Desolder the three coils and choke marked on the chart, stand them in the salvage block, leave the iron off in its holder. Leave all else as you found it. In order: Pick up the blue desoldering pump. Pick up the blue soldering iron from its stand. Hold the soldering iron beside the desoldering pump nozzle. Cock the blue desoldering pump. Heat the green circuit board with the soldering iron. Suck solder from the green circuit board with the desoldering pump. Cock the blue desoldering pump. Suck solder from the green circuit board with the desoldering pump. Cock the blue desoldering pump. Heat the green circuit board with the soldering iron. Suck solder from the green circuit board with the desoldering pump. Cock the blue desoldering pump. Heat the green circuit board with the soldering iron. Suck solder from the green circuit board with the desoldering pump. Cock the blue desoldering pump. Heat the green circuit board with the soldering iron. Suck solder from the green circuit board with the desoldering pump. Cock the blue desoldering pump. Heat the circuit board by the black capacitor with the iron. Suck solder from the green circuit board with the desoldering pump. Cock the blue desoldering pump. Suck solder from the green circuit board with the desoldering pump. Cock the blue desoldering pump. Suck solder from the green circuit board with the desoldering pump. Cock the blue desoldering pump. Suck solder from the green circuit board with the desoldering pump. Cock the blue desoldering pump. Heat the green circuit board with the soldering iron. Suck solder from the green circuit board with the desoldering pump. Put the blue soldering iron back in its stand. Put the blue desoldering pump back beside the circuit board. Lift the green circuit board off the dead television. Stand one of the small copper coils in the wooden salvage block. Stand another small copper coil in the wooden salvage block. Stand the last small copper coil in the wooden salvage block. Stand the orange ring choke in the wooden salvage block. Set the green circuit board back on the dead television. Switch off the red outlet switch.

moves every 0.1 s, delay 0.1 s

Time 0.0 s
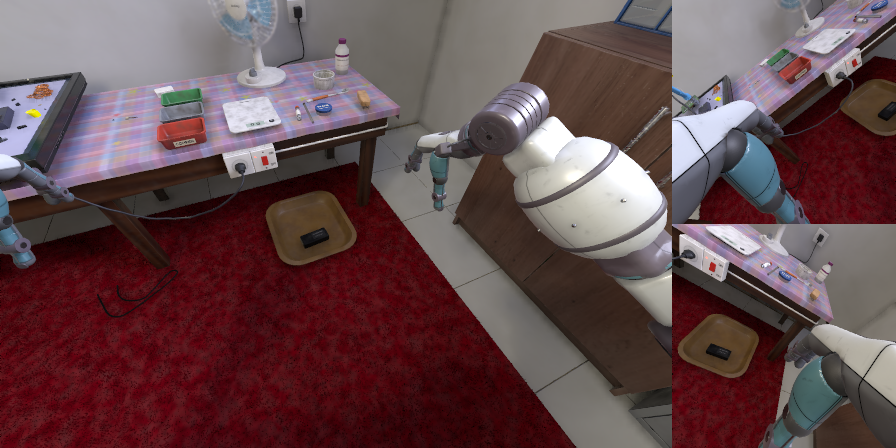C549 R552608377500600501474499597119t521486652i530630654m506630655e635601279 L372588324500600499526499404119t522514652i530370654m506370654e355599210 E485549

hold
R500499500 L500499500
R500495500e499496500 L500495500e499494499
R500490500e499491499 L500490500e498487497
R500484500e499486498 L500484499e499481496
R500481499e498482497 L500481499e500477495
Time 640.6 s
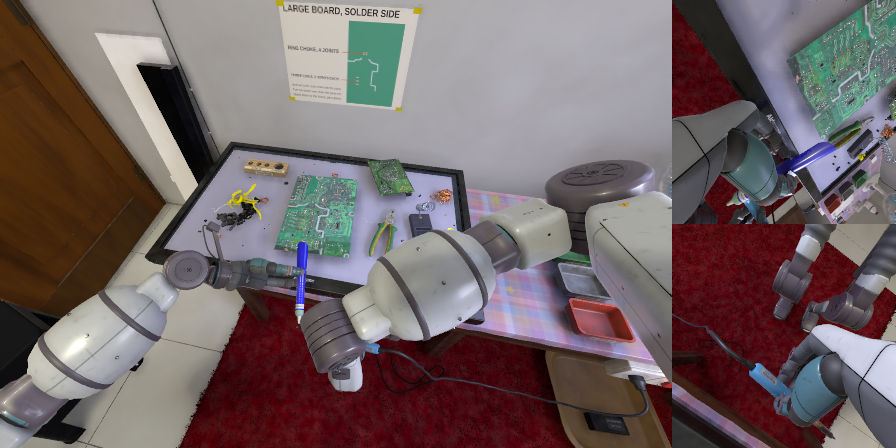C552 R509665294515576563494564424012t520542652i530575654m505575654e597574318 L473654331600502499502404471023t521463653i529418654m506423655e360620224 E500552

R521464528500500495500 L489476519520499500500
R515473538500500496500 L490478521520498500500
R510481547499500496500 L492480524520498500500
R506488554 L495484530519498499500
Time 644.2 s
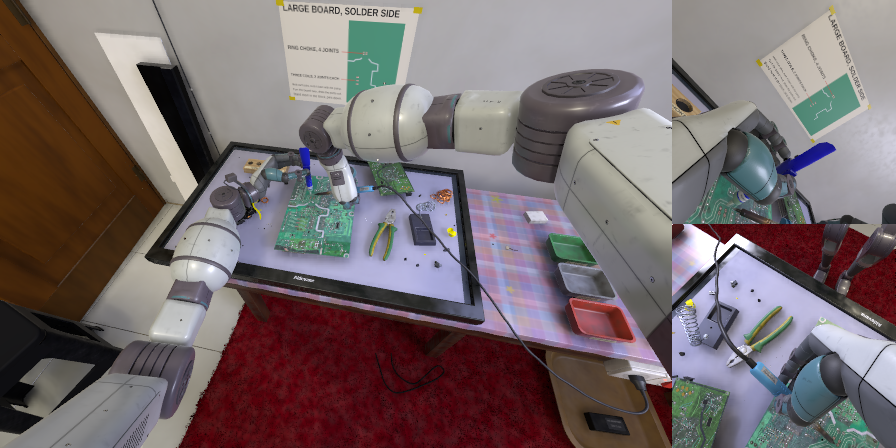C552 R512646401528574560507561421012t520542652i529576654m506575654e573551331 L472639414600500509509500400023t521464653i529418654m506423655e415638270 E500552

R496505503 L501501500501500501500
R500504500 L502501500501500502500
R500503499 L503500499
L502500500501500502500
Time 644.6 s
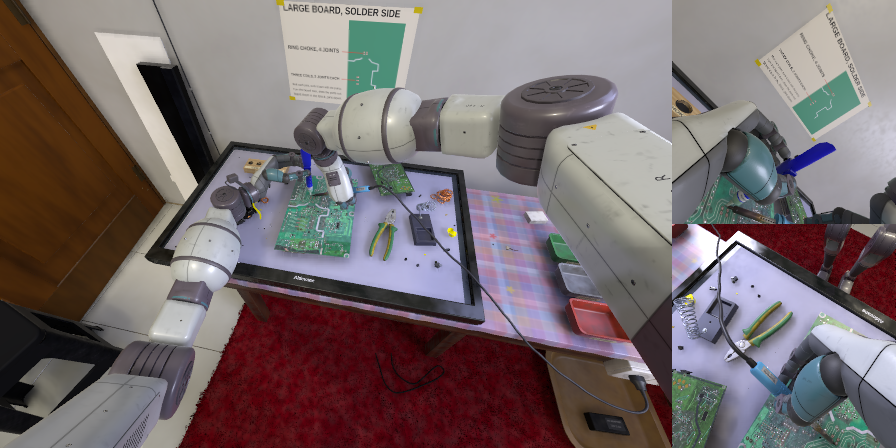C552 R509648402529575560510560421012t520542652i529576654m506575654e569553331 L473640414600503509509502400023t521464653i529418654m506423655e415638270 E500552

hold
Rt502528489i501480492 L500501500501500501500
R500500499
hold
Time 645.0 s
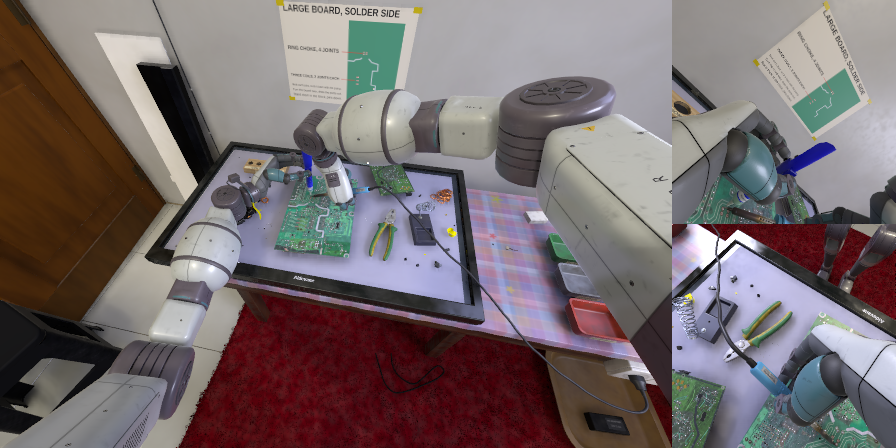C552 R509649402529574560510560421012t520542652i530576654m506575654e569553331 L474640414599505509509503400023t521464653i529418654m506423655e415638270 E500552

hold
hold
hold
hold
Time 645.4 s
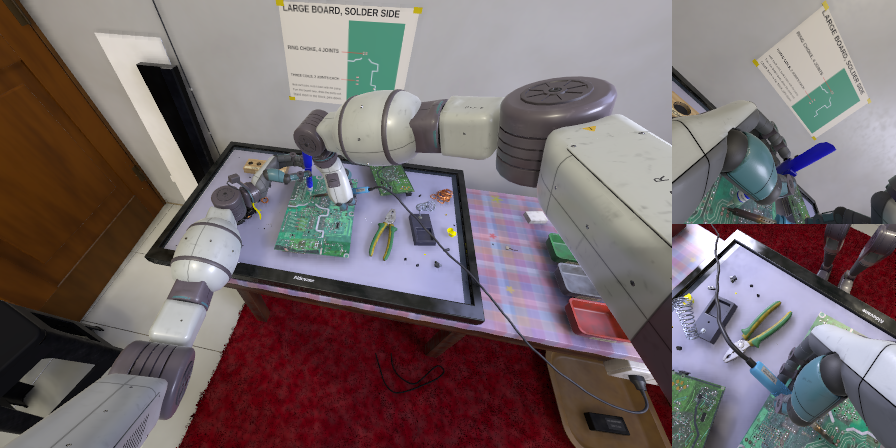C552 R509649402529574560509561421012t521542652i530575654m506574654e569553331 L474640414599505509509503400023t521464653i529418654m506423655e415638270 E500552

hold
hold
hold
hold
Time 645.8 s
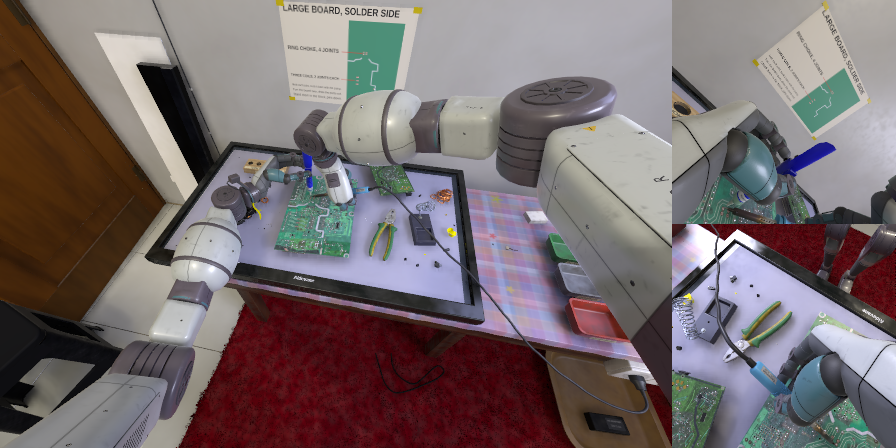C552 R509649402529574560509561421012t521542652i530575654m506574654e569553331 L474640414599505509509503400023t521464653i529418654m506423655e415638270 E500552

hold
hold
hold
hold
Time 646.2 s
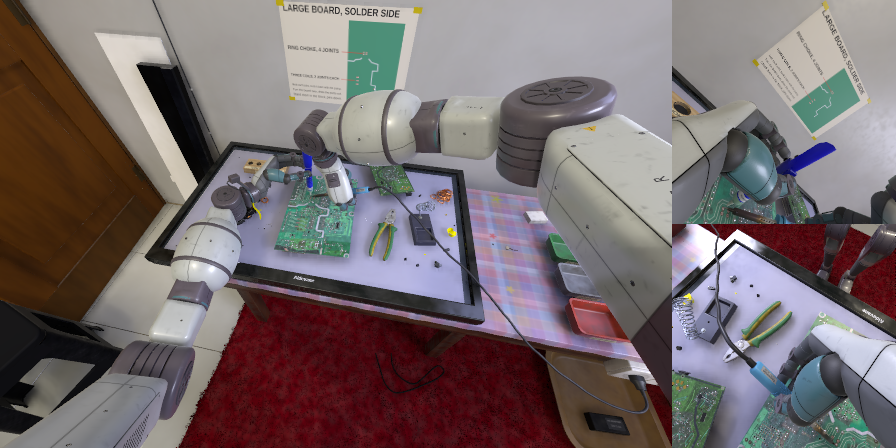C552 R509649402529574560509561421012t521542652i530575654m506574654e569553331 L474640414599505509509503400023t521464653i529418654m506423655e415638270 E500552

hold
hold
L500501500
hold
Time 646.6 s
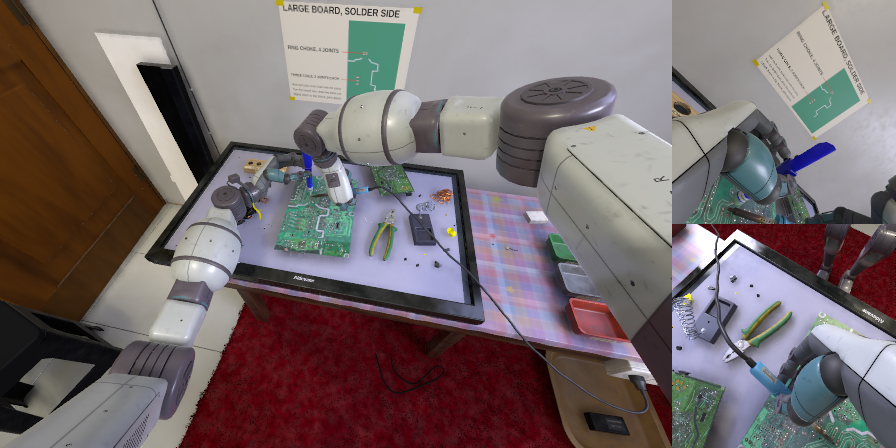C552 R509649402529574560509561421012t521542652i530575654m506574654e569553331 L474640414599505509509503400023t521464653i529418654m506423655e415638270 E500552

hold
hold
hold
hold
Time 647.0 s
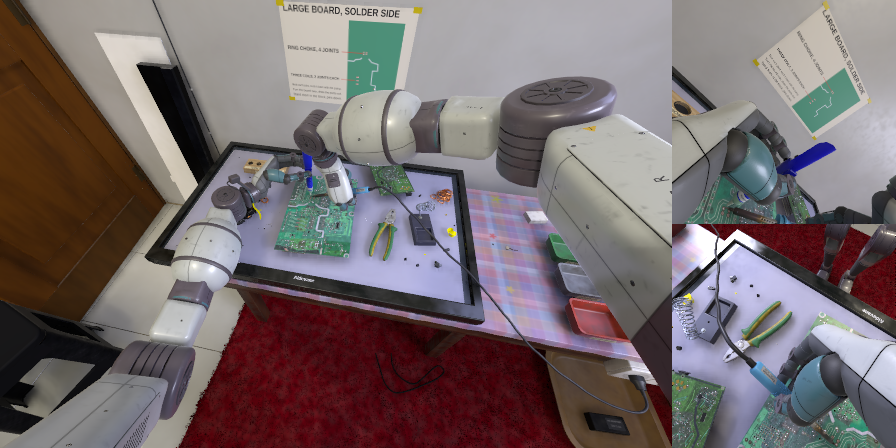C552 R509649402529574560509561421012t521542652i530575654m506574654e569553331 L474640414599505509509503400023t521464653i529418654m506423655e415638270 E500552

hold
hold
hold
Rt500528489m501491496
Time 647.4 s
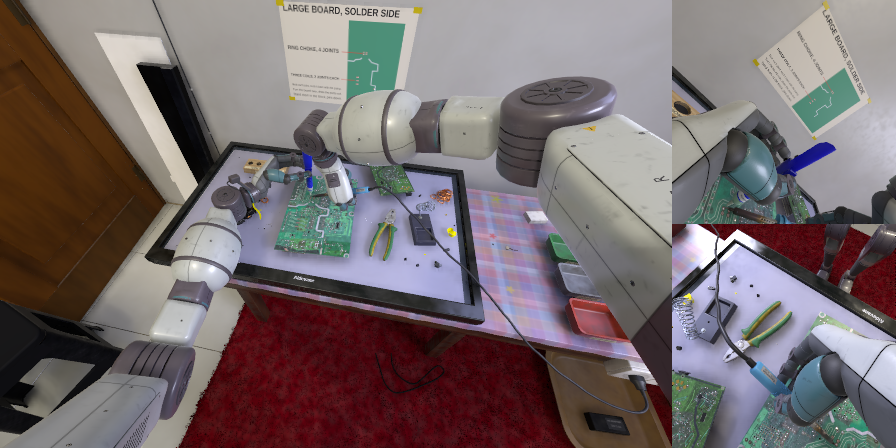C552 R509649402529574560509561421012t521542652i530575654m506574654e569553331 L474640414599505509509503400023t521464653i529418654m506423655e415638270 E500552

hold
hold
hold
hold
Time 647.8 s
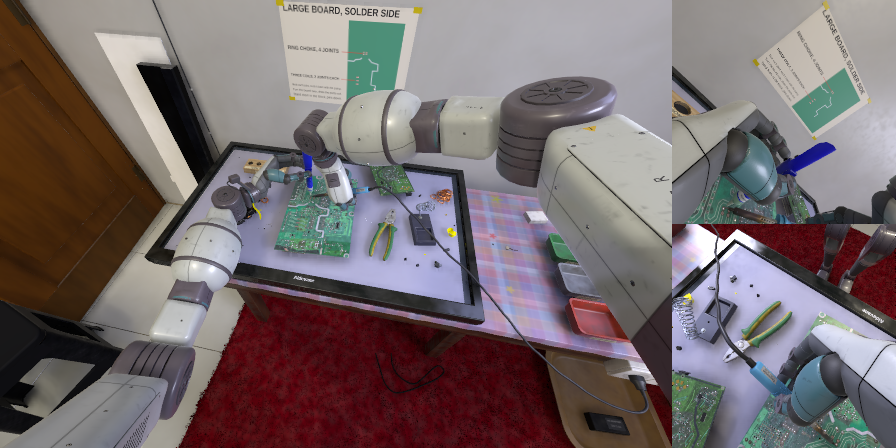C552 R509649402529574560509561421012t521542652i530575654m506575654e569553331 L474640414599505509509503400023t521464653i529418654m506423655e415638270 E500552

hold
hold
hold
hold
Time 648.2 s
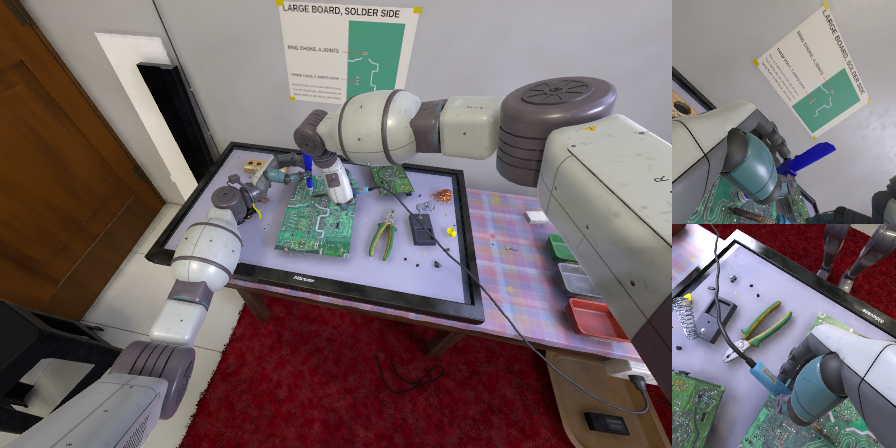C552 R509649402529574560509561421012t521542652i530575654m506575654e569553331 L474640414599505509509503400023t521464653i529418654m506423655e415638270 E500552

hold
hold
hold
hold
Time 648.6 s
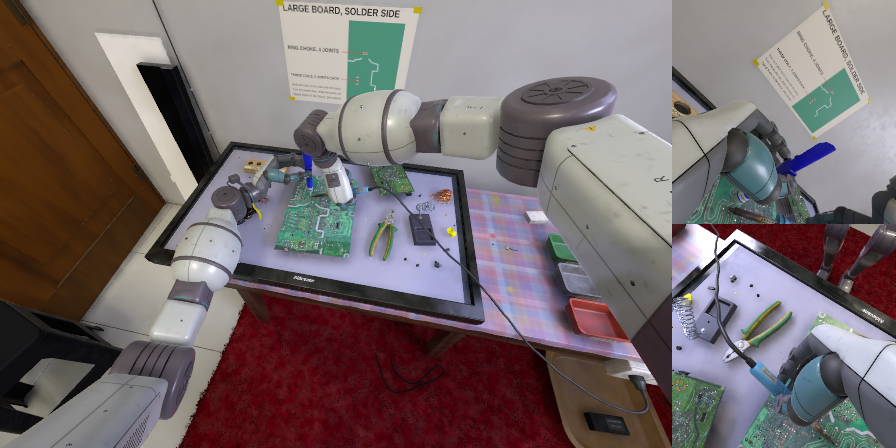C552 R509649402529574560509561421012t521542652i530575654m506575654e569553331 L474640414599505509509503400023t521464653i529418654m506423655e415638270 E500552

hold
hold
hold
hold
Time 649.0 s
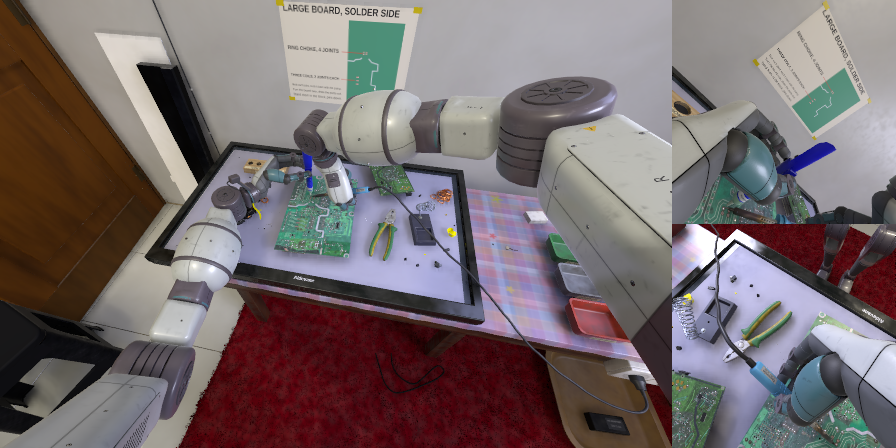C552 R509649402529574560509561421012t521542652i530575654m506575654e569553331 L474640414599505509509503400023t521464653i529418654m506423655e415638270 E500552

hold
hold
hold
L500501500
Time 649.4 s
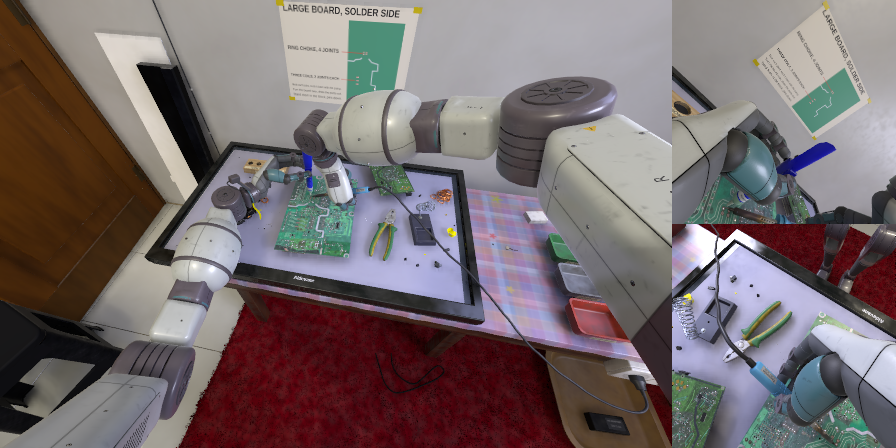C552 R509649402529574560509561421012t521542652i530575654m506575654e569553331 L474640414599505509509503400023t521464653i529418654m506423655e415638270 E500552

hold
hold
hold
hold
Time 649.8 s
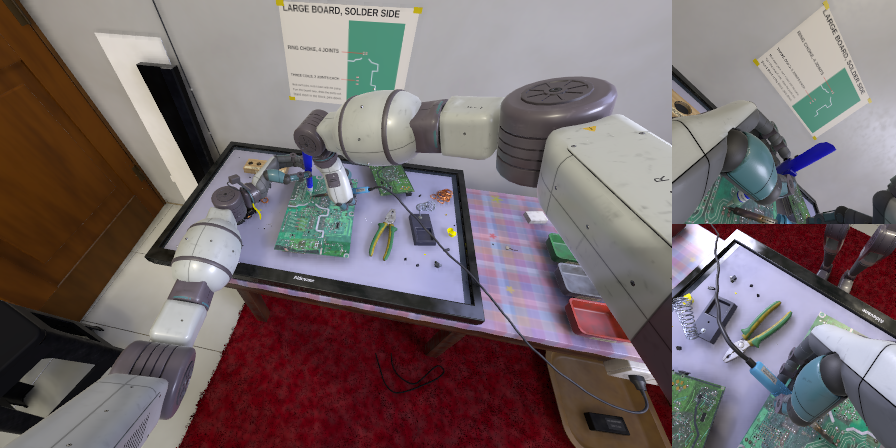C552 R509649402529574560509561421012t521542652i530575654m506575654e569553331 L474641414599505509509503400023t521464653i529418654m506423655e416638270 E500552

hold
hold
hold
hold
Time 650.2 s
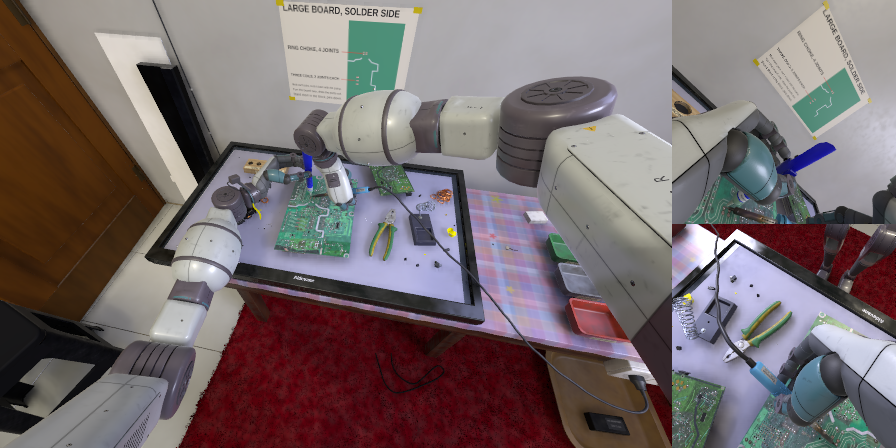C552 R509649402529574560509561421012t521542652i530575654m506575654e569553331 L474641414599505509509503400023t521464653i529418654m506423655e416638270 E500552

hold
hold
hold
hold
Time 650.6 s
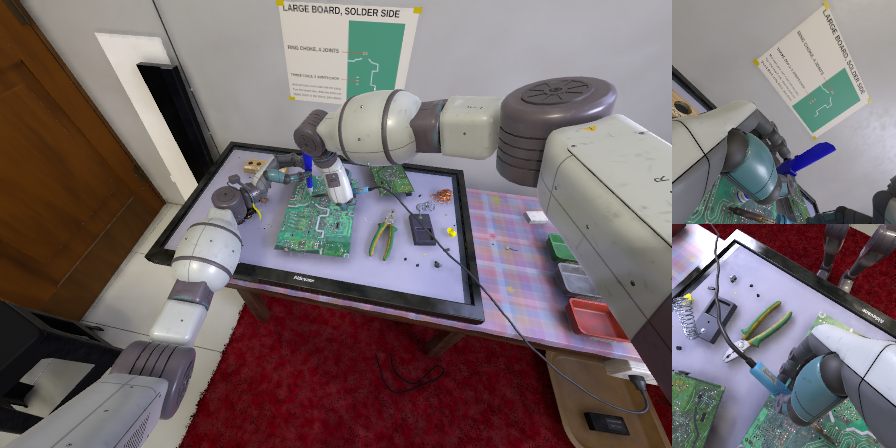C552 R509649402529574560509561421012t521542652i530575654m506575654e569553331 L474641414599505509509503400023t521464653i529418654m506423655e416638270 E500552

hold
hold
hold
hold
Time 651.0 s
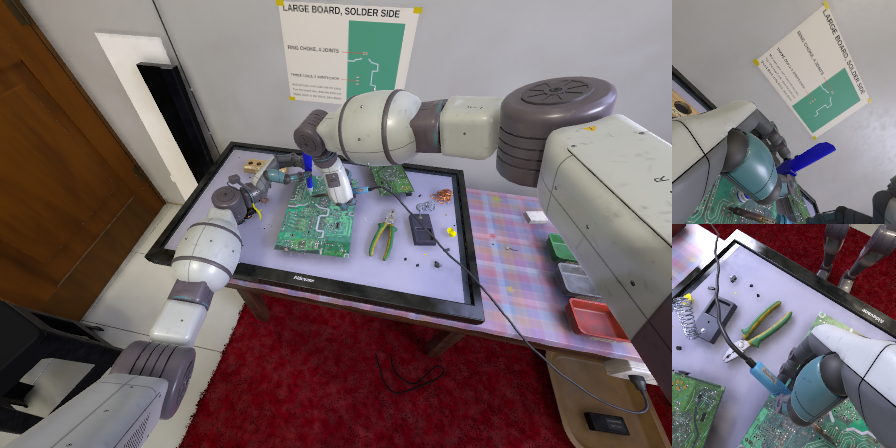C552 R509649402529574560509561421012t521542652i530575654m506575654e569553331 L474641414599505509509503400023t521464653i529418654m506423655e416638270 E500552

hold
hold
hold
hold
